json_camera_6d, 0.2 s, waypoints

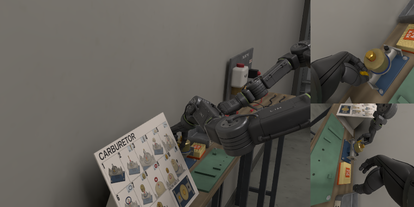R 265 82 1712, -40 75 52, -82 -3 -57, 40, tips 12 14 105, 20 66 106, 6 66 105, -8 34 55, -18 33 50. L 85 165 1560, -3 97 25, 76 19 -62, 8, tips 13 -28 104, 20 -49 105, 5 -48 106, -8 -35 50, -18 -34 45. Base. Camera 661, 5 -96 -27
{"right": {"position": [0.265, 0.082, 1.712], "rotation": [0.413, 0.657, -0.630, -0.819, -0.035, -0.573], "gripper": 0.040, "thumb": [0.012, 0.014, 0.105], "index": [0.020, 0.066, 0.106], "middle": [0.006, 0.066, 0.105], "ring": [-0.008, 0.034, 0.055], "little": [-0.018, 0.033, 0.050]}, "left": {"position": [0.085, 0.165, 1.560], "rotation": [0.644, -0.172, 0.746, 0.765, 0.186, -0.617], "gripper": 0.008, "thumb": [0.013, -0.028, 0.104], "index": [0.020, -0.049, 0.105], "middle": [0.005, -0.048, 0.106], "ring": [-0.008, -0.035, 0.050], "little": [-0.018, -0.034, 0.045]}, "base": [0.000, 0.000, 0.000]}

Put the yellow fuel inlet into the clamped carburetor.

{"right": {"position": [0.265, 0.082, 1.712], "rotation": [0.413, 0.657, -0.630, -0.819, -0.035, -0.573], "gripper": 0.040, "thumb": [0.012, 0.013, 0.105], "index": [0.020, 0.066, 0.105], "middle": [0.006, 0.066, 0.105], "ring": [-0.008, 0.034, 0.055], "little": [-0.017, 0.033, 0.050]}, "left": {"position": [0.084, 0.170, 1.562], "rotation": [0.643, -0.173, 0.746, 0.765, 0.186, -0.617], "gripper": 0.000, "thumb": [0.013, -0.034, 0.103], "index": [0.019, -0.046, 0.104], "middle": [0.005, -0.044, 0.104], "ring": [-0.008, -0.035, 0.050], "little": [-0.018, -0.034, 0.045]}, "base": [0.000, 0.000, 0.000]}
